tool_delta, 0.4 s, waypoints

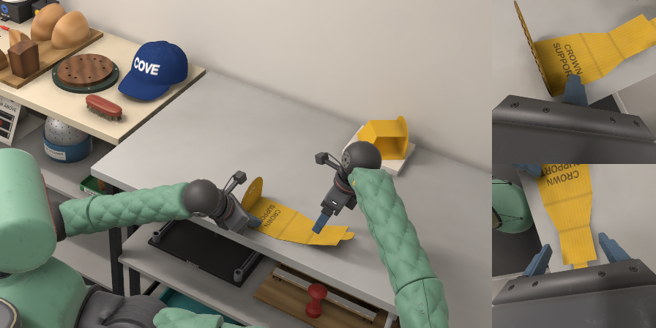R 280 1175 1279, -24 96 13, 49 0 87, 89. L 114 1239 1313, 66 66 36, 48 0 -88, 0. Camera 1256, 5 63 78, 100 -7 0

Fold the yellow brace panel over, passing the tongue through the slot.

R486500516500535500500 L497500503500499500500
